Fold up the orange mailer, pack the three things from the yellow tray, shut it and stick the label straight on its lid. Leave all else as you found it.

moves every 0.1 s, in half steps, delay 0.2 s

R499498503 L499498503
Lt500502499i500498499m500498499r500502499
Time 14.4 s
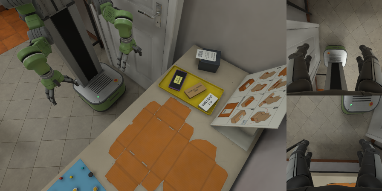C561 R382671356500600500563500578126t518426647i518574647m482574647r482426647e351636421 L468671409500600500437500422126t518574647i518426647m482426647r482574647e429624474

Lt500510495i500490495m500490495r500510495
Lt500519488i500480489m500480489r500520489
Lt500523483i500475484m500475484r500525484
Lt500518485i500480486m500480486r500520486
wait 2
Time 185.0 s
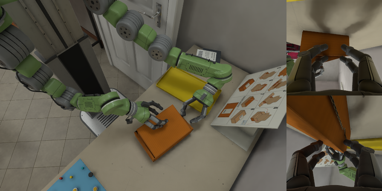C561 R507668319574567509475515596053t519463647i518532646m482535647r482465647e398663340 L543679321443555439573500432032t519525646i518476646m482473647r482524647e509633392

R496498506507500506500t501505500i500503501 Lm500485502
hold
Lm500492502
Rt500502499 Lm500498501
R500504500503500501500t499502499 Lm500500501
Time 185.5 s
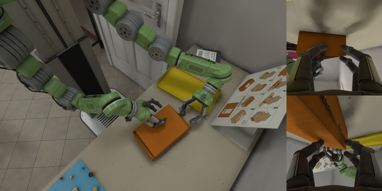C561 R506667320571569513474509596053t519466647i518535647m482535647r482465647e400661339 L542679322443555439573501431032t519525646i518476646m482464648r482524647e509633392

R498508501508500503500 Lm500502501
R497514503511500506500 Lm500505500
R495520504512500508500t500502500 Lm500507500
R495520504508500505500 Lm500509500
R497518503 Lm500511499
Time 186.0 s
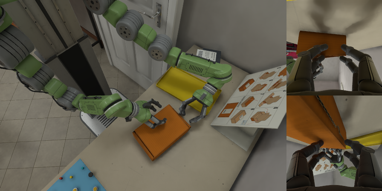C561 R506670321568571517474502596054t518465646i518535647m482535647r482465647e401661338 L542679322442555440573501431032t519525646i518476646m482465648r482524647e509633392

R499514503 Lm500513499
Lm500514498
Lm500516498
Lm500517497
Rt501502500 Lm500519497
Lm500521496
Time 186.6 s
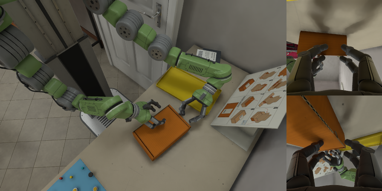C561 R505672321567572518474501596054t518465646i518535647m482535647r482465647e400661338 L541679322442555440572501431032t519525646i518476646m482469648r482524647e509633392

Lm500518496
R499496498t500505500i500495500m500496500r500504500 L501506502t500497501i500502501m500510499r500498500
R499482498t500510500i500489500m500490500r500510500 L510494509t500496499i500506499m500507498r500493498
R495468491500502504500t500512500i500487500m500488500r500512500 L518470512497496499500t500487496i500518494m500511496r500480493
R481462473499506513500t500512500i500487499m500488500r500512500e529484482 L513454516496490506500t500499500i500501500m500495501r500499500
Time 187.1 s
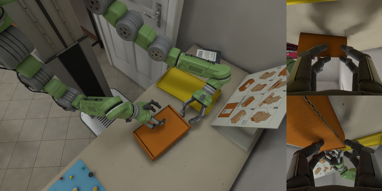C561 R506671321567572518474500597045t518470647i518531647m482532647r482468647e401661338 L543679322442556440573501431029t519522647i518478647m482483645r482522647e509633392

R467466448498512522500t500505500i500494499m500495500r500506500 L504444516492480514500r500505501
R458478426498518533500t500504500i500495500m500495500r500505500 L500436511486466525500t500506502i500491503r500510503
R454486415496520540500t500502499i500497499m500497499r500503499 L497434508481456533500
R452488409494520541500t500509497i500487496m500487496r500513496 L500432511479452538500r500502501
R452488409494520541500t500501500i500499500m500498500r500502500 L508432516479452538500
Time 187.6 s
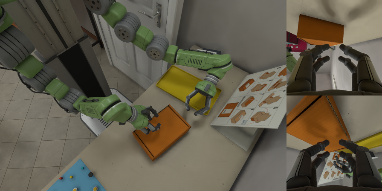C561 R497664306550586510486497599022t518481646i518519647m482520647r482480646e410653331 L545664325452541422587508451026t519521646i518479646m482479646r482521646e503642400

R452488409495522543500t500506498i500491497m500491497r500509497 L518434525478452537500
R454488409495522543500t500496502i500505502m500504502r500496502 L526438533478452537500
R454488410494520541500 L533444541479452538500
R456490421495518536500 L539448549479452538500
R468494446497514525500 L542452559478452537500
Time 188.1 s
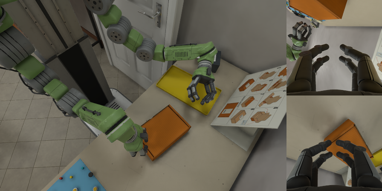C561 R483661279512599499507500600017t518483646i518516646m482516646r482484646e418635320 L553645333487510401592537492027t519522646i518478646m482479646r482522647e489654411

R482496471497508514500e503448492 L545458566477452535500e472518517
R489498489 L544466575477452535500e452530525
R495498498 L538478582478450537500
L531496585480450536500
L525506585480452536500
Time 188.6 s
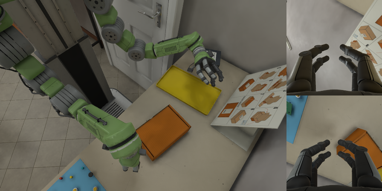C561 R479661273502600497512502599019t518482647i518517646m482518646r482483646e420626318 L566636353531494405572567519027t519522646i518478646m482479646r482522647e475661418

L520518589480452536500
L515524593481454533500
L509528595482456531500
L503532595482458531500
L498538593484460530500
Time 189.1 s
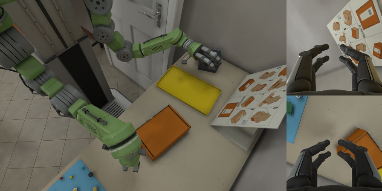C561 R479661273502600497512502599019t518482647i518517646m482518646r482483646e420626318 L572642378569495428536589529027t519522646i518478646m482479646r482522647e456665421

L493540593485460527500
L489542592485462527500
L486544589485464527500
L481546589486466525500
L476548587488466524500
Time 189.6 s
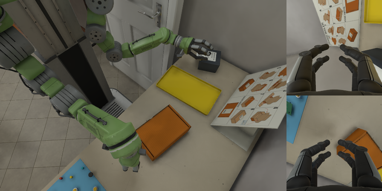C561 R479661273502600497512502599019t518482647i518517646m482518646r482483646e420626318 L570653404589508455502598521027t519522646i518478646m482479646r482522647e441665421

L471550586488466524500
L469546581488468524500
L472540567491474521500
L480530547494482513500
L488516524497490508500
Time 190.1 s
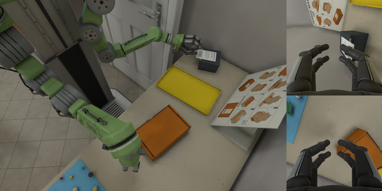C561 R479661273502600497512502599019t518482647i518517646m482518646r482483646e420626318 L563665425595523478479597509027t519522646i518478646m482479646r482522647e431663417

hold
hold
hold
hold
hold
L500502500
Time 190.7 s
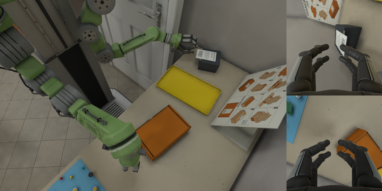C561 R479661273502600497512502599019t518482647i518517646m482518646r482483646e420626318 L563666427595525481476597507027t519522646i518478646m482479646r482522647e430662417

hold
hold
hold
L496512501498500490500
L494526502495502481500
L494538502492502473500
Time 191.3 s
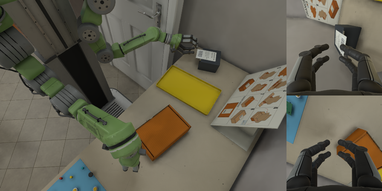C561 R479661273502600497512502599019t518482647i518517646m482518646r482483646e420626318 L563667427595524481477597507027t519522646i518478646m482479646r482522647e430663416

L495542504491500471500
L504538505493498477500
L513526499497498486500
L521512494
L525502492499500498500
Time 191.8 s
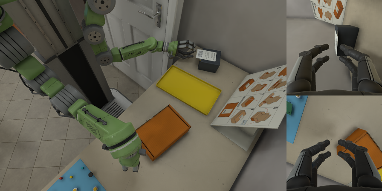C561 R479661273502600497512502599019t518482647i518517646m482518646r482483646e420626318 L563676427598501480499600500027t519522646i518478646m482478646r482522647e429667416

L524498491
L519498493
L509498496
hold
hold
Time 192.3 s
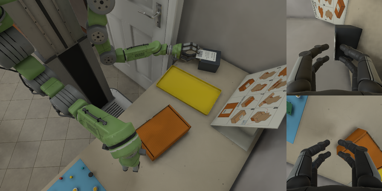C561 R479661273502600497512502599019t518482647i518517646m482518646r482483646e420626318 L570677425598500480500600500027t519522646i518478646m482478646r482522647e434668418

hold
L498498501
Lt500498500i500502500m500502500r500497500
Lt500496500i500504500m500504500r500495500
Lt500496500i500504500r500495500
Lt500496500i500504500m500504500r500495500
Lt500496500i500504500m500504500r500495500
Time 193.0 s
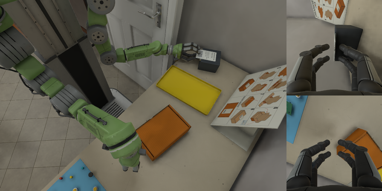C561 R479661273502600497512502599019t518482647i518517646m482518646r482483646e420626318 L570677425598500480500600500020t519518646i518482646m482482646r482518647e434668418

Lt500496500i500504500m500504500r500495500
Lt500496500i500504500m500504500r500494500
Lt500496500i500504500m500504500r500494499
Lt500496500i500504500m500504500r500494499
Lt500496500i500504500m500504500r500495500
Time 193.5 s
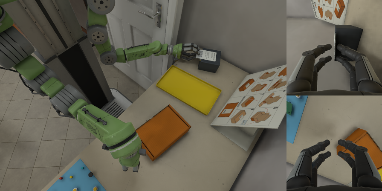C561 R479661273502600497512502599019t518482647i518517646m482518646r482483646e420626318 L570677425598500480500600500010t519512646i518487646m482487646r482511647e434668418

Lt500496500i500505500m500504500r500496500
Lt500496500i500505500m500505500r500496500
Lt500496500i500505500m500505500
Lt499500500i500501500m500501500r500499500
Lt500490494i500517491m500517491r500483491
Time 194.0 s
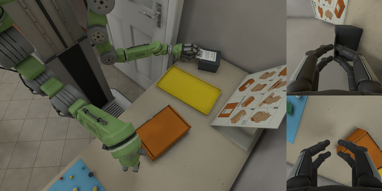C561 R479661273502600497512502599019t518482647i518517646m482518646r482483646e420626318 L570677425598500480500600500000t519507646i518492647m482491647r482506647e434668418

Lt500479487i500532479m500532479r500468478
Lt500471480i500540468m500541468r500458466
Li500539470m500539470r500459468
L496496501t500473482r500460469
L496490501t500474483
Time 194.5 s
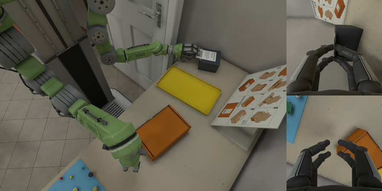C561 R479661273502600497512502599019t518482647i518517646m482518646r482483646e420626318 L570677425598500480500600500000t519504645i518494645m482494645r482504645e434668418

L496484501
L496484501
L496486501
L498490501
hold
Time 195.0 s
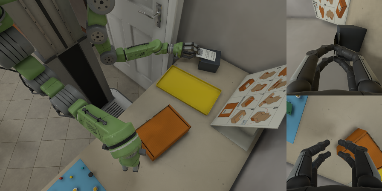C561 R479661273502600497512502599019t518482647i518517646m482518646r482483646e420626318 L570674425598500480500600500000t519504645i518494645m482494645r482504645e434668418

hold
hold
L500490500
L502478499
L511466496
L520458490
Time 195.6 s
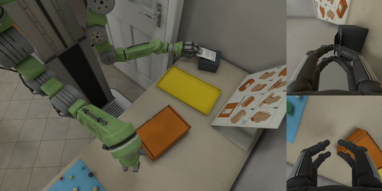C561 R479661273502600497512502599019t518482647i518517646m482518646r482483646e420626318 L570672425598500480500600500000t519504645i518494645m482494645r482504645e434668418

L527460475501500502500
L529466454504502505500
L529472426510504509500
L526476406513506510500
L516476397513508512500
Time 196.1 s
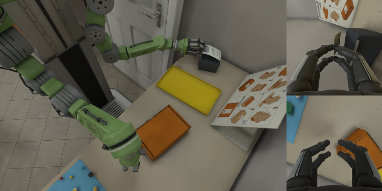C561 R479661273502600497512502599019t518482647i518517646m482518646r482483646e420626318 L577663417598503479497600502000t519504645i518494645m482494645r482504645e440665421

L509474396517508515500
L496472396518510519500
L486470398519510521500
L480468400519510521500
L474466401519510521500
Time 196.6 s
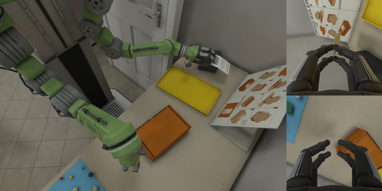C561 R479661273502600497512502599019t518482647i518517646m482518646r482483646e420626318 L579656386594522473483596520000t519504645i518494645m482494645r482504645e447657421

L463468405517512521500
L450472410514514520500
L442474413512514519500
L437476415512514519500
L435478416509514518500
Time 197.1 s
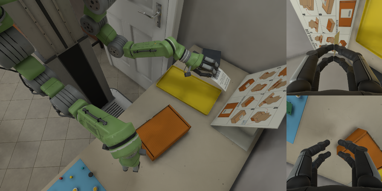C561 R479661273502600497512502599019t518482647i518517646m482518646r482483646e420626318 L570650362586541469470589535000t519504645i518494645m482494645r482504645e454651416

L433480417506514515500
L425488424499514509500
L417498431493514505500
L414504435488514502500
L415504437487514501500
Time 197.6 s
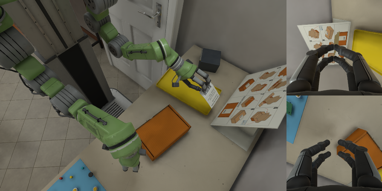C561 R479661273502600497512502599019t518482647i518517646m482518646r482483646e420626318 L551646340576553462464583543000t519504645i518494645m482494645r482504645e453647412

L413506437487514499500
L413510437484516498500
L412514440480516493500
L411520442477516490500
L412524444473516487500
